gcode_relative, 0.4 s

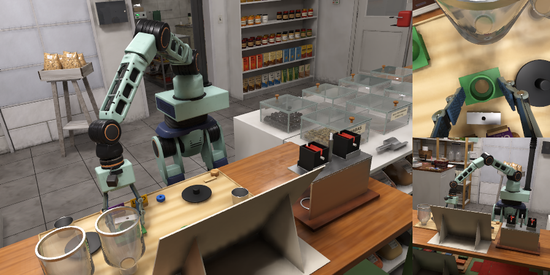R 462 -466 53, 17 -1 -99, -5 -100 1, 72. Base. Camera 1256 -618 647, -80 45 -41, 52 85 -8

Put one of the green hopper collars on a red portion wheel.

G91 G1 X0.2 Y0.6 Z-1.3 A0.0 B0.0 C0.0 S32.4
